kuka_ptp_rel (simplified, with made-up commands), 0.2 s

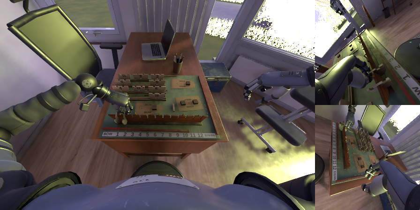R joints 77 101 -63 121 117 -68 -29, 383 -368 251, 0 0 -100, 65 76 0, 20, tips 15 29 125, 24 64 125, 6 64 125, -10 40 66, -21 39 60. L joints 53 60 -61 114 101 -66 -47, 423 171 87, -3 -4 -100, 2 100 -4, 2, tips 15 -38 124, 24 -55 125, 6 -55 125, -10 -43 56, -22 -41 51. Torso joints 606. Base. Head 0 54. Camera 133 0 568, 58 0 -82, 0 -100 0

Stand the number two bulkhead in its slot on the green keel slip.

R: GRIP(19.8)
L: PTP_REL {A1 0.17, A2 0.03, A3 0.12, A4 0.07, A5 0.14, A6 -0.19, A7 0.13}
L: GRIP(6.2)
L: SET_thumb({thumb_x -0.1, thumb_y 4.7, thumb_z 0.2})
L: SET_index({index_x 0.0, index_y -4.7, index_z 0.3})
L: SET_middle({middle_x 0.1, middle_y -4.4, middle_z 0.4})
